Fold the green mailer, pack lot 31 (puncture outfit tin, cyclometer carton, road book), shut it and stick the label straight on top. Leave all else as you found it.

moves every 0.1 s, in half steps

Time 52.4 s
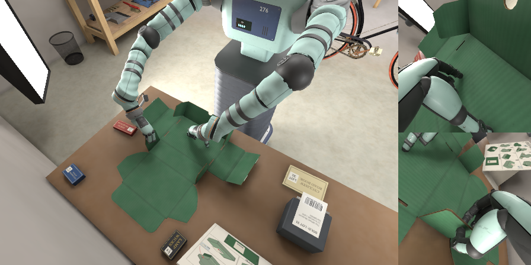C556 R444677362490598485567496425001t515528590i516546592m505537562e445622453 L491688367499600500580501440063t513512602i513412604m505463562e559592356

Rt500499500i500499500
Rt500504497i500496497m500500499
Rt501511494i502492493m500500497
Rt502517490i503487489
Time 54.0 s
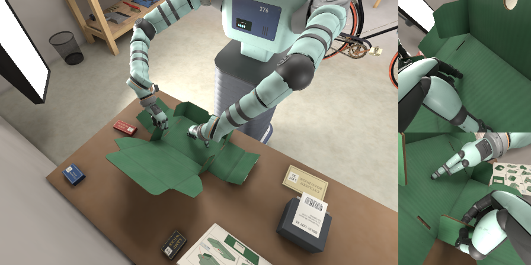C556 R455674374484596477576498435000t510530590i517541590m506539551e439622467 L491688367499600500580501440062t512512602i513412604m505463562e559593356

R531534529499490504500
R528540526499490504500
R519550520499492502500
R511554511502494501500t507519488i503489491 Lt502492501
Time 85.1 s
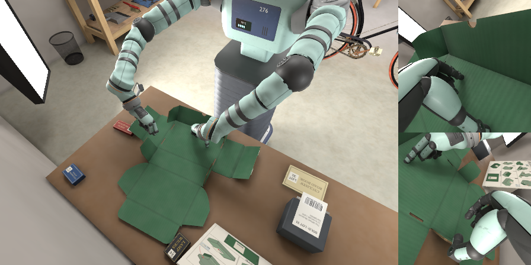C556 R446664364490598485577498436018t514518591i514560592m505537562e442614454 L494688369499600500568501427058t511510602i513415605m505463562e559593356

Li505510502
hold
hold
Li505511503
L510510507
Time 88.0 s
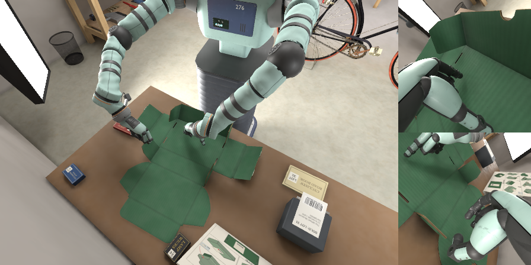C556 R441665353493598484586498450018t514518591i514560592m505537562e421614442 L488684368500600501580501440061t513511603i513411604m505463562e555588365

R499530496500506500500 L521508485500480500500
R502536494500508500500 L523510484498476499500
R504536495500506500500 L523510484498478499500
R505532497 L515512492500488500500
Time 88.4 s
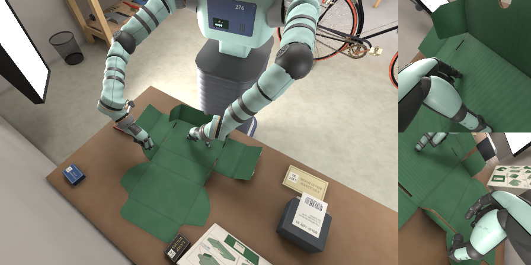C556 R441674352492599485584498446018t514518591i514560592m505537562e423618441 L493687364500600500589500454061t513511603i513411604m505463562e559588363

R504526499 L506516500500496500500
R504526499 L501520502
R504524499 L501522502
R504514499 L504522501t500498501
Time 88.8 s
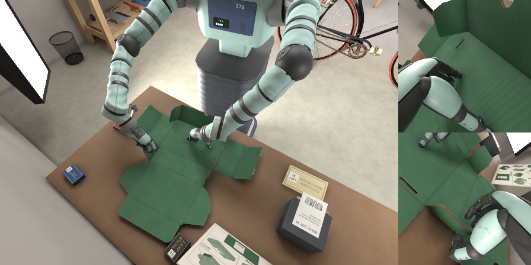C556 R442679352492598485584498446018t514518591i514560592m505537562e427621439 L493688364499600500589500455063t512513602i512410603m505463562e560591363

R501504498500502500500 Li501501500
Lt501497501
Lt501496501i502501501
Li502502501
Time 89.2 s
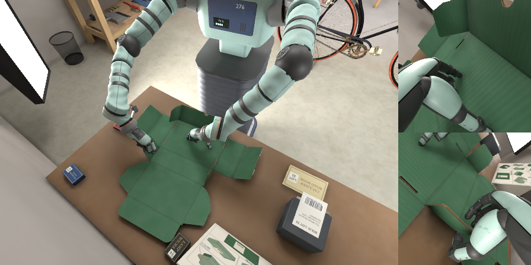C556 R442680351492598485584498445018t514518591i514560592m505537562e427622439 L493688364500600500589500455064t512513602i512410603m505463562e560591363

R500498500 Lt501495502
hold
Li502503501
Rt500501500i500499500 Lt501494502
Rt501505500i501495500 Li502504502
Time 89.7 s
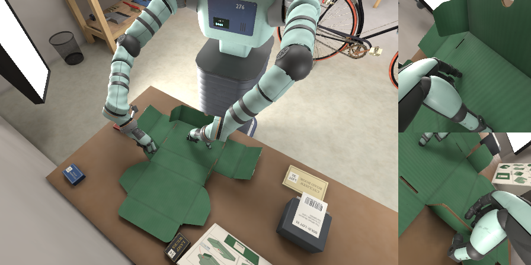C556 R442680352492598484584498445018t514518591i514560592m505537562e427622439 L493688364500600500589500455064t513512603i513409603m505463562e560591363

hold
Ri501495500 Lt501493502
Rt500502500i500495500 Li501505501
Rt500502500i500495500
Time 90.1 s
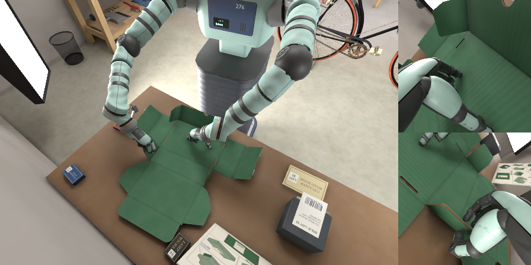C556 R442680352492598484584498445010t514523591i515554592m505537562e427622439 L493688364500600499589500455064t513512603i513410603m505463562e559591363

Rt500502500i500495500 Lt500492502
Rt500503500i500495500 Li501506502
Rt500503500i500495500 Li501507502
Rt500503500i501495500 Lt500491503i501509503
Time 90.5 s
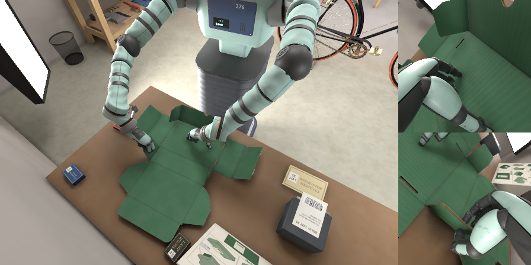C556 R442680352492598484584498445004t514526591i515549592m505537562e427622439 L493688364500600500589500455064t513513602i513409603m505463562e559591363

Rt500503500i501495500 Lt501490503i502511503
Rt500503499i501495499 L504522501i502512504
Rt500504499 Lt501490503i502514504
Rt500500499i500499499 Lt500489503i501516504
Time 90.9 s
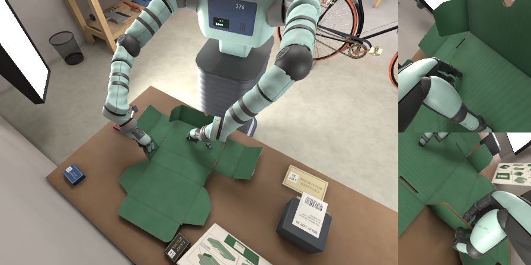C556 R442679352492598484584498445000t514528591i516544592m505537562e427622439 L493688364499600500589500455063t513512603i513410603m505463562e560591363

Rt501507496i501493495m500500499 Li501516504
Rt502513493i503487491m500500497 Li501516504
Rt503518490i504484488 Lt500488503
R502498499m500500497
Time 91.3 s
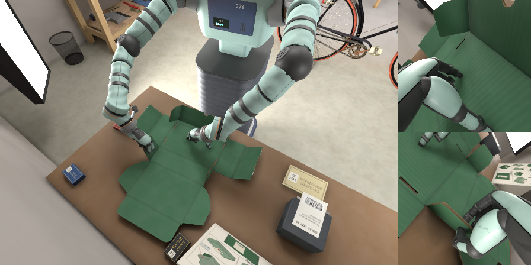C556 R442679351492598484584498446000t515530590i516544591m506537560e427622439 L492688364499600500589501455063t513512603i513410603m505463562e560591363

R507496498i504484488m500500497
R509494496 Lt501487503
R509496496t502516490i504483488m500500497
R509496496
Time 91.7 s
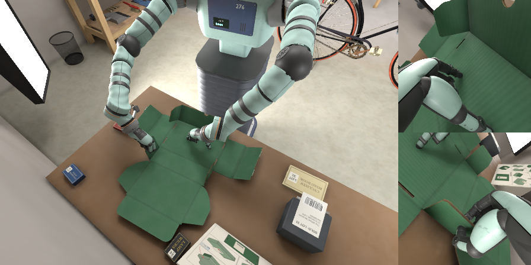C556 R444679351492598484584498446000t515530590i516543591m506537557e427622439 L492688364499600500589500455063t513512603i513410603m505463562e560591363

R511494497 Lt501488503
R512494495m500500498 Lt501489503
R512494495
R509496496 Lt500490502
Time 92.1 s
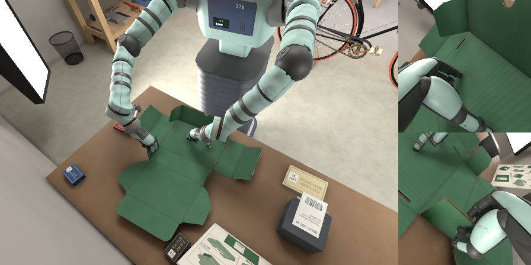C556 R446678350492598485584498446000t515529590i516541592m506539556e427621438 L492688364499600500589501455063t513513602i513411604m505463562e560591363

Rm500500498 Lt500491502
Lt500492501
R502498499
hold
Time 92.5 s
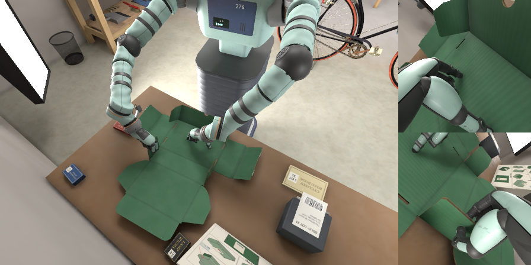C556 R447678350492598485584498446000t515529590i516541592m505540555e428621438 L492688364500600500589500455063t513512602i513411604m505463562e560591363

R507494506498498501500 Lt500493501
R515486521495496505500
R520482533493496504500
R523486538493496504500e467492536
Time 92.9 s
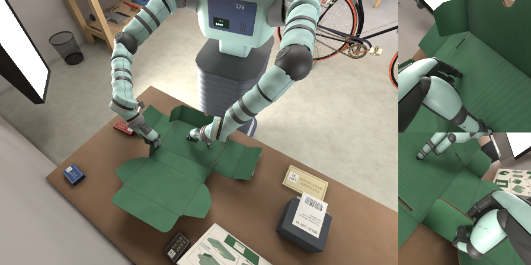C556 R449675354490598481585498447000t514530590i516541592m506539554e423620443 L492688364500600500589500455063t513512602i513411604m505463562e559591363

R524494540493496504500m500499499
R524504540493496504500
R524512540495494505500
R523520538495494505500 Li499516503
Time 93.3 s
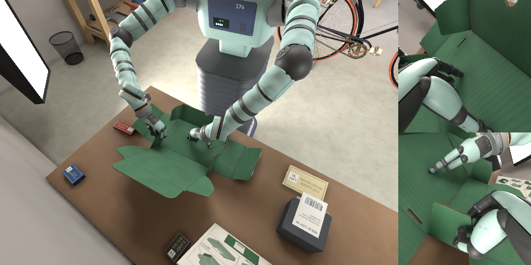C556 R454674362487596474587498450000t514530590i516542592m506538553e417620451 L493688364500600500589500454063t513512602i515411604m505463562e560591363

R522530533495494505500
R520538531495496505500 Li498516503
R518544526495496505500 Li498516503
R513550520495496505500
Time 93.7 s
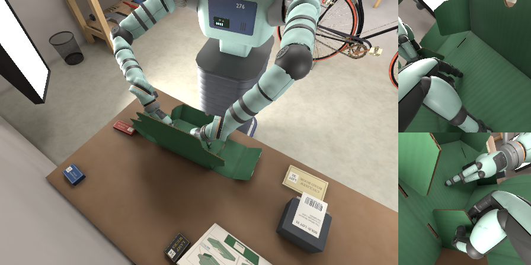C556 R459679370484593468588499453000t516529590i516541591m506538552e416623457 L493688364500600500589500454063t512512602i514411603m505463562e559591363

R507546510497496503500 Li498516503
R503534505
Lt502493502
hold
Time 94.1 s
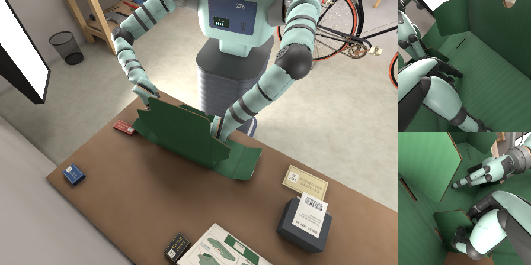C556 R460680371483592466589500454000t516528590i516541591m505538550e416624458 L493688364500600500589500454063t512512602i513411603m505463562e559591363

R499502496500500500500 L499502496500500500500
hold
hold
Lt501496501
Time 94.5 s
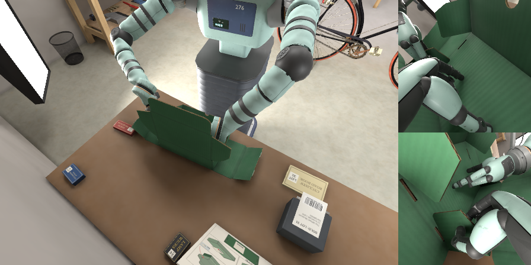C556 R460680370483593467589500454000t516529590i516541591m505538551e415624458 L492687364499600500589501454057t513509603i512416605m505463562e560591363

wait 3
Li501509502
hold
Lt500499500
hold
L504506501
hold
Lt500498500
Li501508501
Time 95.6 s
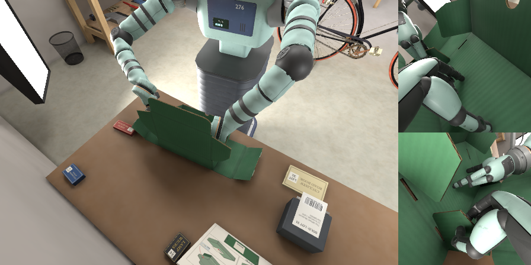C556 R460680370483593466589500454000t516529590i516541591m505538551e415624458 L492687364499600500589501454054t513507603i512418605m505463562e560590363

Lt500499500
hold
Li502508502
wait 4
Li502507501
Li502506501
hold
hold
Lt499499499i502506501
hold
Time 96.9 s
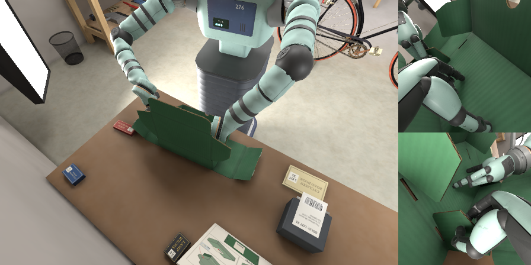C556 R460680370483593466589500454000t516529590i516541591m505538551e415624458 L492687364499600500589501455054t514507603i513418606m505463562e560590363

hold
Lt501500500
Lt501500500
hold
Li502507501
Lt501500500
Lt502500500
Li502508502
hold
Lt502500500
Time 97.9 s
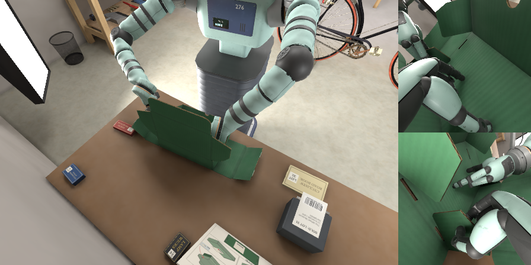C556 R460680370483593466589500454000t516529590i516541591m505538551e415624458 L492687364498600500589502455054t515507602i513418606m505463562e560591363

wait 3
Lt501499500
hold
Li501508501
Lt501500500
hold
L504496501t499498503i501506501
L504456499t498492500i500509493
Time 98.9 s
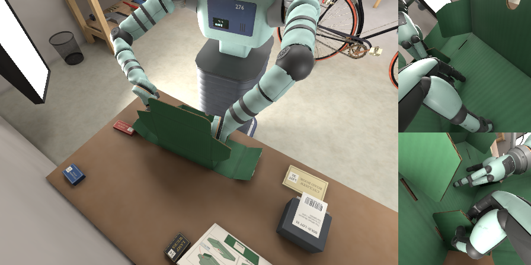C556 R460680370483593466589500454000t516529590i516541591m505538551e415624458 L492686364499600500589501454051t516507603i514423606m505463562e560590363

R502506501t501518489i503487489 L504414501t497486493i499510486
R502508501 L504396507498500499500t498482491i499508492
R502510501 L507404521495500503500t499482497i501509501m501500498
L521442552483502508500t499502497i500498497m501500500
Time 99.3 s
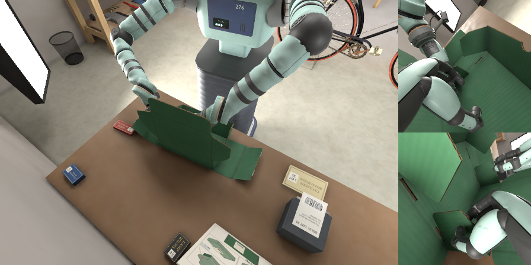C556 R460680370483592466589500454000t516529590i516541591m505538551e415624458 L494666367497600495589501454025t513486598i513434599m505463561e563572364

R502512501 L533478582471502513500t499503494i500497494m500500501
R502514501 L539500598466502517500t500500499i500501498m500501500
R502516501 L543514599464502517500t500504499i500497498m500500501
L543532591466502517500t500501497i500499498
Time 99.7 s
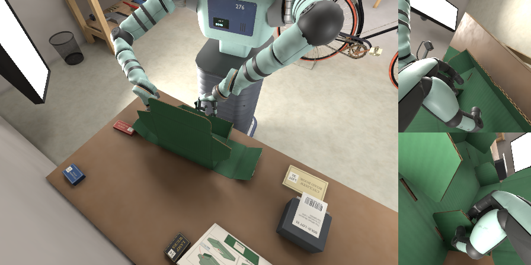C556 R460680370483592466589500454000t516529590i516541591m505539551e416624458 L502667388485594470588499453031t513491596i513432594m505464562e567566365

R502518501502500501500 L537550575470502517500t500497499i500504497m500500499e472572488
R502520501 L523572544480500511500t500502498i500499498m499500500
R501522502 L507580512t500498498i500501499
L494550484498500501500t500502497i500497500m500500501
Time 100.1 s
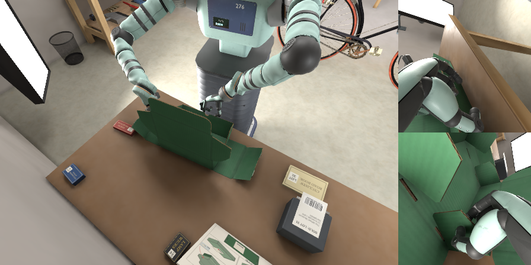C556 R460680370482593466588500453000t516529590i516541591m505539551e416624458 L505682395479589459588500453030t513490593i513432591m505463562e562585363

L485512465
L480496459e498484501
L478494459
L478496459
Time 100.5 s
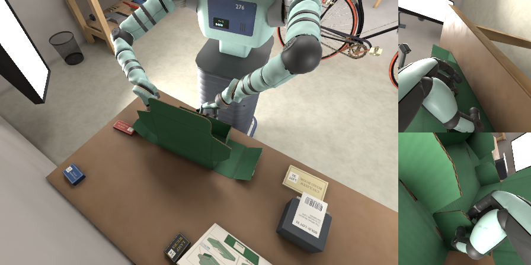C556 R460680370482593467588500453000t516529590i516541591m505539551e416624458 L501682386478589459588500453032t513491591i513431592m505463562e562584363

R501522502497500503500 L482496462
R503522503480500513500 L490498476
R503522505465502521500
R503520505460502524500
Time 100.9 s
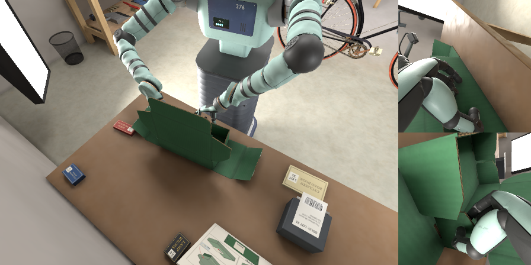C556 R460680370474585454588501452000t515528590i517540590m505539551e416628462 L499682383478588459588500453032t513491591i513431592m505463562e563583362

R503520503458502526500
R501518502455502527500
R501516502455502527500
R501516502457504527500
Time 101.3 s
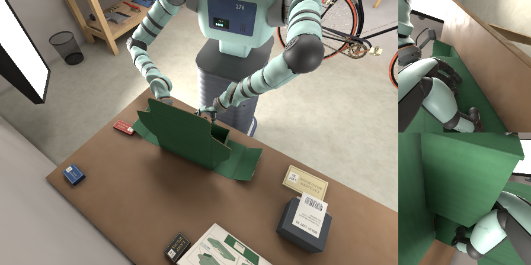C556 R460680370457556429586503450000t515528591i517540590m505539551e423644474 L499682382478588459588500453032t513491591i513431592m505464562e563583362

R499516502460504524500 L507496504
R499516502475502516500 L530490525502500499500
L556486538507498498500e533492493
L574484508513498497500e572486487
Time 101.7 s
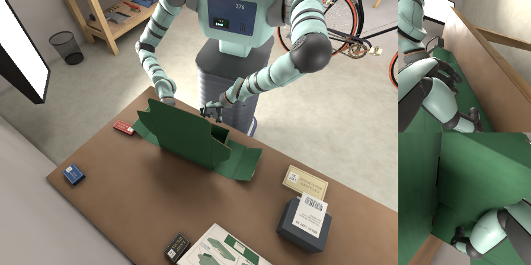C556 R460679370452543424586503448000t516528591i517540590m505539551e430652480 L508680387479590462589501454032t513491591i513431592m505463562e567582362

L583482469519498499500e610482487
L586484453521496498500
L585486449521496498500
L583484448521496498500
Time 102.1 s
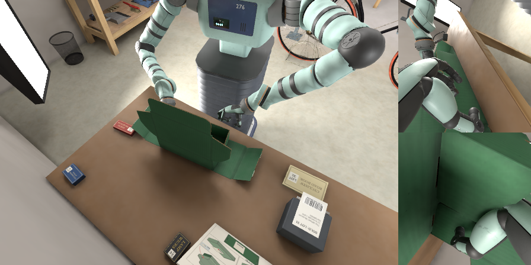C556 R460680370452544424586503448000t516528591i517539590m505539551e430651480 L527677378481595476590507457032t513491591i513431592m505463562e594580360

L581484448519496497500
L575486440519496497500
L566488427522496496500
L552490417524494496500
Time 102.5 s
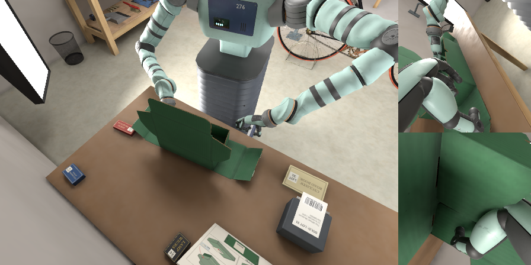C556 R460680370452544424586503448000t516528591i517539590m505539551e430651480 L543674363484598490591511461032t513491591i513431592m505463562e620583368

L539490411523492498500
L532490407521492498500
L526494408521494500500
L506508412515496500500
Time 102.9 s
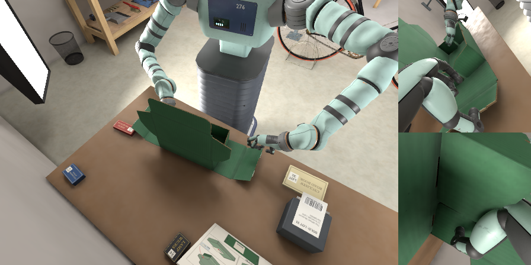C556 R460680370452544424586503448000t516528591i517539590m505539551e430651480 L550673343484599506593517468032t513491591i513431592m505463562e621589368

L487528422509496498500
L480556445
L483570470
L490546491
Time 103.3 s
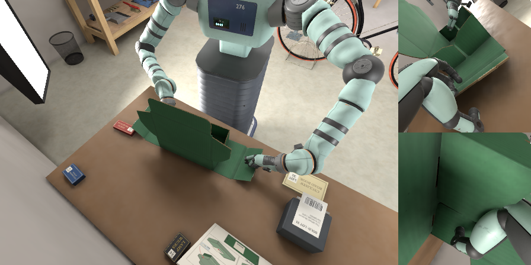C556 R460680370452544424586503448000t516528591i517539590m505539551e430652480 L547684333485598509594517469032t513491591i513431592m505463562e610601364

hold
hold
hold
L475496514
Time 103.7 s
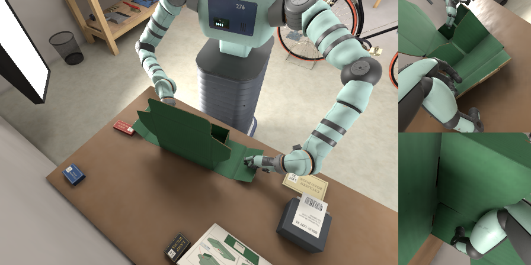C556 R460680370452544424586503448000t516528591i517539590m505539551e430652480 L546686333485599508594517470032t513491591i513431592m505463562e609602364

L453492526
L446490531
L446490531
L446492531
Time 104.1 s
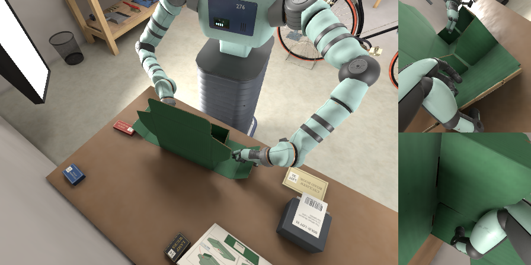C556 R460680370452543424586503448000t516528591i517539590m505539551e430652480 L535683339485599507594517470032t513492591i513431592m505463562e606600363

L446494531t500499500
L460500524
L479492509502500501500
R498516501 L486468506
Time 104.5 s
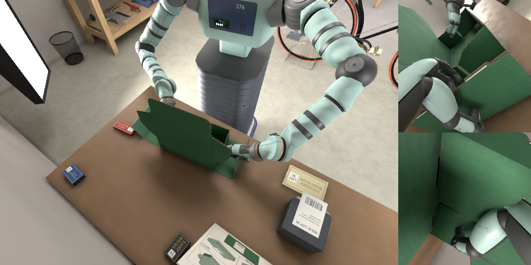C556 R460679370452544424586503448000t516528591i517539590m505539551e430652480 L528681343485599508594516470032t513492591i513431592m505463562e603599362

L483450510
L478446512
L471448515t500498500
L464452519499500496500t500497499
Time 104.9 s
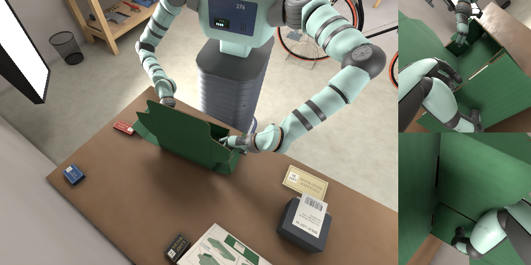C556 R460680370452543424586503448000t515528591i517539590m505539551e430652480 L523670346486599508594516470034t513494592i513431592m505463564e603591361

L456458523496500491500
L449468527490500483500t500496499m500501498
L452476524491500481500t500495499
L488482505505500505500m500502498
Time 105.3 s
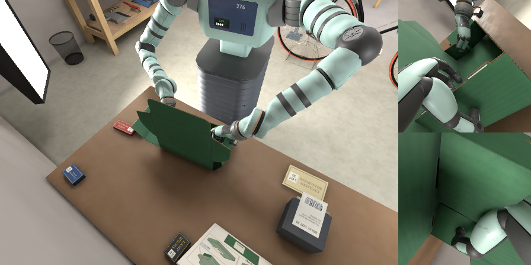C556 R460680370452544424585503448000t515528591i517539590m505539551e430652480 L515664350496600503595505468033t513492591i513431592m505462563e592578360

L534484483517500534500
L567484467518506549500t500497499
L581480462509512550500
L589480463495518546500
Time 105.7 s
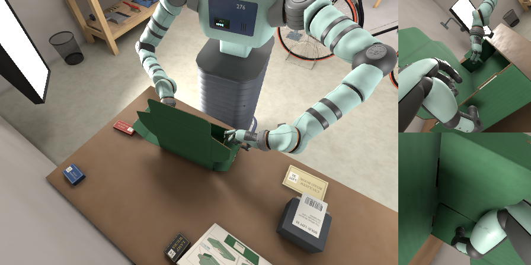C556 R460680370452544424585504448000t515528591i517539590m505539551e430652480 L528660344464592513585538464029t513488591i513431592m505464562e611592364

L593486464486522542500t500502500m500500501
L592504461489518532500
L584526461497510524500m500499501
L553560475501506517500
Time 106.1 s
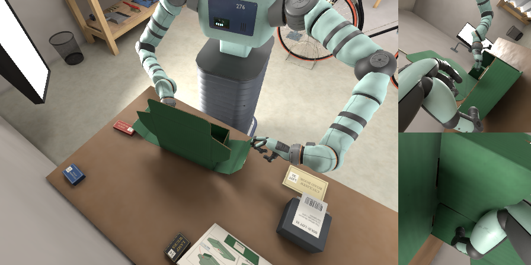C556 R460680370452544424585504448000t515528591i517539590m505539551e430652480 L546663336445583513570553453031t513490591i513431592m505464562e620601368

L519582491503504511500
L502556499t500501500
L500518500
hold
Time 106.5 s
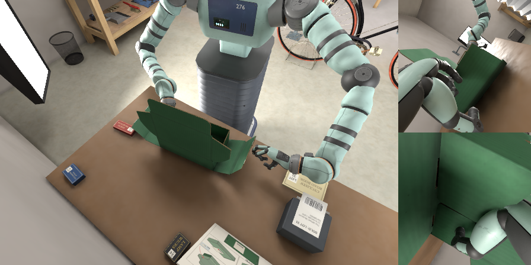C556 R460680370452544424585503448000t515528591i517539590m505539551e430652480 L548673335443581515567557452032t513491591i513431592m505463563e615611368

L499498502
hold
Lt501501503i500497504m500500503
Lt502506509i501491510m499499517
Lt499512512i503485512m498481535
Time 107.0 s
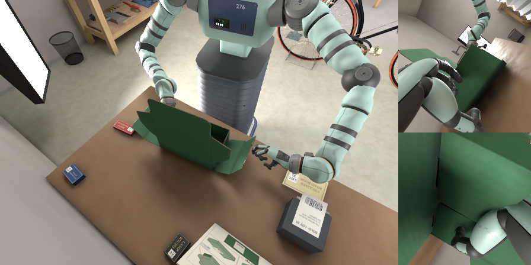C556 R460680370452544424585503448000t515528591i517539590m505539551e430652480 L548673335443581514568556452035t514493594i513427596m505464567e615611368

Lt498517509i503487508m498454538
Lt500513505i504490503m499454526
Lt501508501m500465509
Lt500503500m500483500
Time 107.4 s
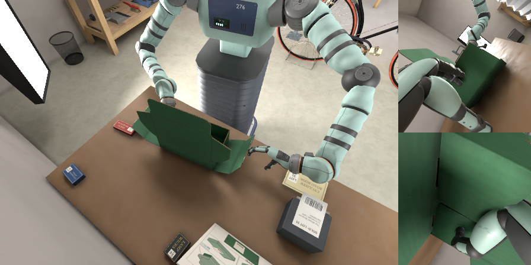C556 R460680370452544424585503448000t515528591i517539590m505539551e430652480 L548673335443581514568556452081t513510604i517411604m503419606e615611368

Lm500492499
R496516501 L493498504t499494501i500502501m500502499
R496518501 L468494518506502510500t500491501i500508501m500510500
R496520501 L443490532510504517500i500512501m500511500
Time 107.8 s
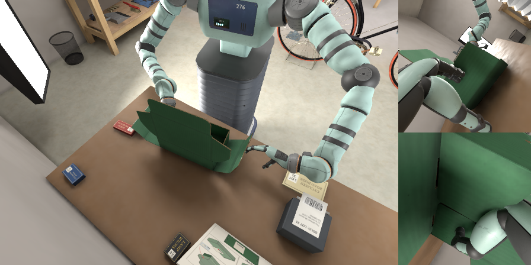C556 R460680370452544424585503448000t515528591i517539590m505539551e430652480 L545673337440579516565559453078t513505604i517414605m503416605e615612368

R496522501 L430490541510504517500t500494500i500505500m500505500e482514497
L429488545508502515500t500496500i500503500m500503500
L431488547506502514500t500496500
L433488548507502512500t500491501i500506501m500504500
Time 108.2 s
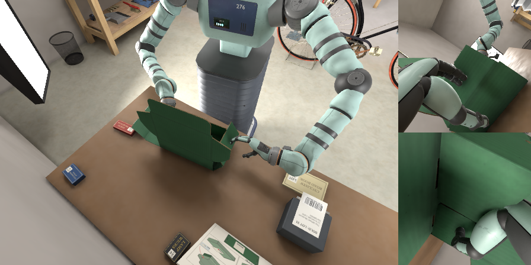C556 R460680370452544424585504448000t515528591i517539590m505539551e430652480 L530670347432570522557570456064t513499604i517422606m503423605e611615367

L431490547507502512500t500485500i500510500m500506499
L434492542504502509500t500501500i501500500m501500500
L455502529494498490500i501497499m500498500
L475508514487494473500i501494499
